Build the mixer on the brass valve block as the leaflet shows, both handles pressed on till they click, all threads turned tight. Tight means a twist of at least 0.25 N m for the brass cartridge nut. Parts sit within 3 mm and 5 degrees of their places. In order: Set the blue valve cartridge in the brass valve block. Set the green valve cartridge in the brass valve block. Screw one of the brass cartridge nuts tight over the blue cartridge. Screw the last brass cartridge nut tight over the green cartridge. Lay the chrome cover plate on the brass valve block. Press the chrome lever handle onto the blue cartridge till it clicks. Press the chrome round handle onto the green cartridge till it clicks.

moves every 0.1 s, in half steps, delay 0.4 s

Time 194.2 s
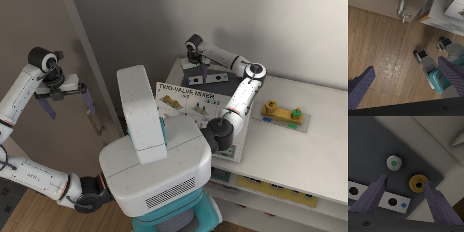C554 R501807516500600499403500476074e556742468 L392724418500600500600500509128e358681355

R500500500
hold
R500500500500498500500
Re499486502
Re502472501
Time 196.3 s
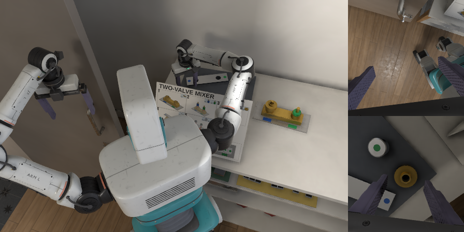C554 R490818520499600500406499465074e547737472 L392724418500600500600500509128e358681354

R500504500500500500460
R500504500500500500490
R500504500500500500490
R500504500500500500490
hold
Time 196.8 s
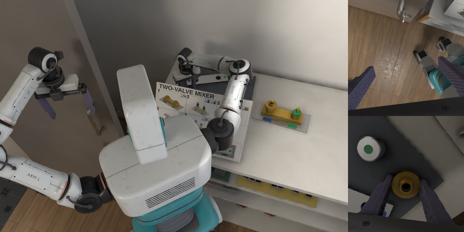C554 R490829520500600500406500465053e546742473 L392724418500600500600500509128e358681354

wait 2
R500478500
R502452499500498500500e509474496 Le500502500
R514424495500490500500e523462490
R532412488500482500500
R562422477500468500500
R591442466500454500500
R610466458498442499500
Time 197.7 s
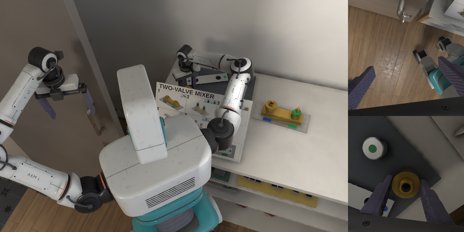C554 R491822519500600500407500464054e547739472 L392724418500600500600500509128e358681354

R615480455498434499500
R617486456498430499500
R619490456498430499500
R619490456500430500500
R619490456500430500500
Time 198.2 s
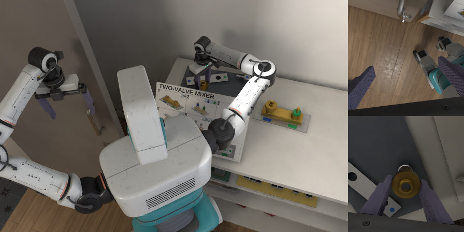C554 R510806512500600500425500434054e566734462 L392724418500600500600500509128e358681355

R617490454499430498500
R617490454499430498500
R619488456501430498500
R619488456500430500500e525524420
R619490456499430498500e518524430
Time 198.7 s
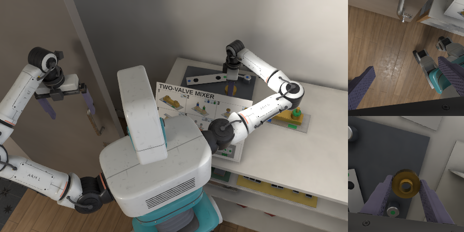C554 R545803499499600500487500401054e586739439 L392724418500600500600500509128e358682355

R617492456499430498500e512520439
R617490456501430498500e508514444
R616488458500434500500e507494450
R617494456501442498500e505484456
R609496460501454498500e504476462
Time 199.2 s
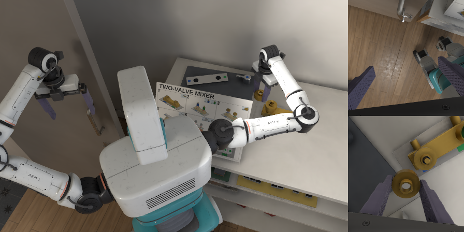C554 R578800487499600500551500414054e595745416 L392724417500600500600500509128e358682355

R593504466501470498500
R572514475501484498500
R543526486
R518530494499498498500
R504518499
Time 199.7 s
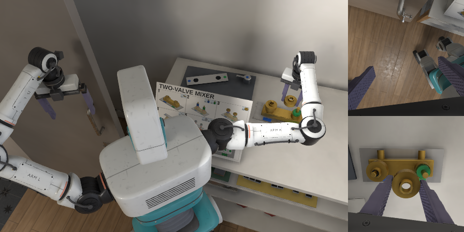C554 R606799476499600500586501449054e596744402 L392724418500600500600500509128e358681355

hold
hold
hold
R498506501502500501500
R498512501
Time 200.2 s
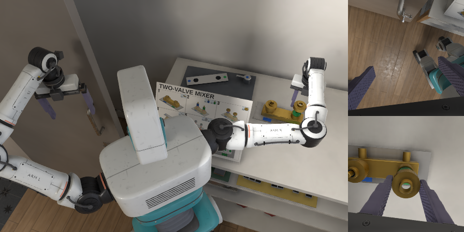C554 R617805472500600500589500455054e596743400 L392724418500600500600500509128e358681355

R498520501
R499526502
R500530500e499512502
R500530500
R500526500
R501522498
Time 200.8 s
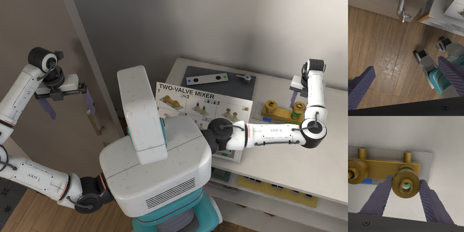C554 R616807472500600500589500455054e596743400 L392724418500600500600500509128e358681355

R500514500
R498508499
hold
R500504500500508500500
R500504500500548500500
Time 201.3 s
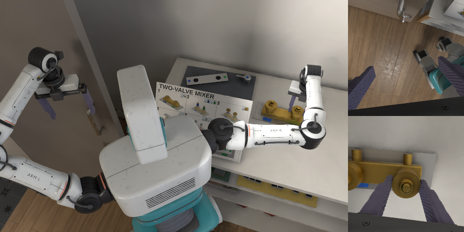C554 R617815472500600501589500455054e596745400 L392724418500600500600500509128e358681355

R500504500498594499500e499504502
R500506500498616499500
R500504500498620501500e499504502
R501506498498618501500
R501506498498618499500e499508502
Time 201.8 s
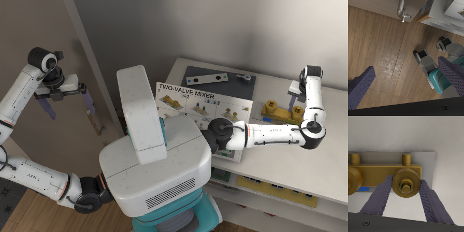C554 R616816472500600501582501442054e596745400 L391724417500600500600500509128e358681355

R501506498498620499500
R501506496498620501500e499506502
R501506496498620501500
R501506496498620501500e499506498
R500506494498620501500
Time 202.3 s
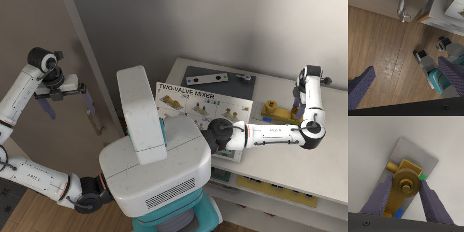C554 R616816473500600501486501401054e596746400 L391724417500600500600500509128e358681355

R500506494499620502500e499508496
R498506493499620502500
R498506493498620501500e500504500
R498506493497620503500
R496506493499620504500e500508500
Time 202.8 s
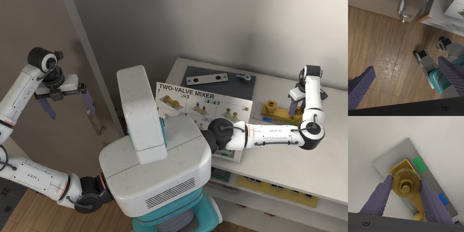C554 R617816473500600501405500470054e596747400 L391724418500600500600500509128e358681355

R495506495499620504500
R495504495499620504500e499508498
R495504495499620504500e498514499
R495506497501620502500
R495504497501618502500e499510496
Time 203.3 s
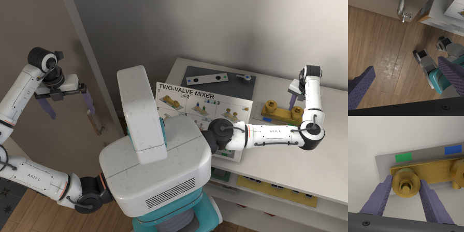C554 R617816473501600501431500573054e596748400 L391724418500600500600500509128e358681355

R495504497501618502500
R494504498499620502500e498512499
R494504498499620502500
R496504499499620502500e498510499
R496506499499610502510
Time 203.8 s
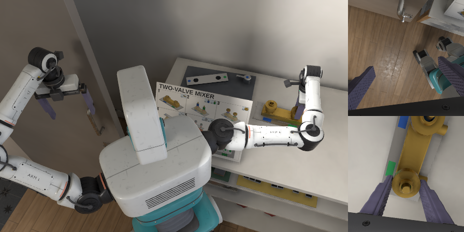C554 R617816472500600500535500594054e596750400 L392724417500600500600500509128e358681355

R496506499500570500500
hold
R498506501499504502500
hold
R500498500
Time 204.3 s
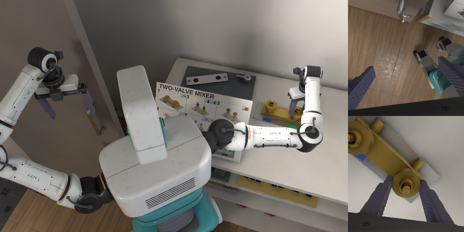C554 R617816472500600500598500521054e595752400 L392724417500600501600500509128e358681355

hold
hold
hold
R500502500500450500500e500500500
R500502500500400500500
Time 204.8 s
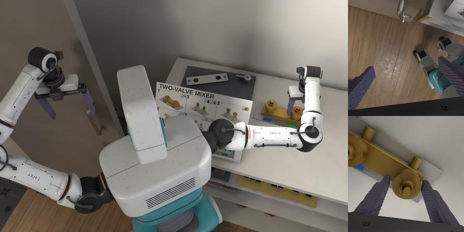C554 R616817472499600500600501501064e595752400 L392724418500600500600500509128e358681355

R500500500502384501500e501496498
R500500500502382501500
R500500500500382500500e501494498
R500500500501382498500
R500500500500382500500e501494498
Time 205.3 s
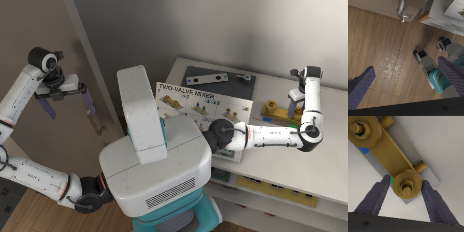C554 R617817472499600500588501547064e596751400 L392724418500600500600500509128e358681355

R500500500500380500500
R499500502502380501500e500500500
R500500500502382501500
R500502500500382500500e501494498
R500502500500382500500
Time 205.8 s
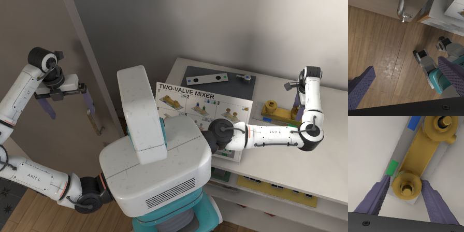C554 R616817472500600500497500600064e596749400 L392724417500600500600500509128e358681355

R500500500500382500500e500498500
R500500500500382500500
R500500500502382501500e501498498
R500500500502380501500
R500500500500380500500e500498500
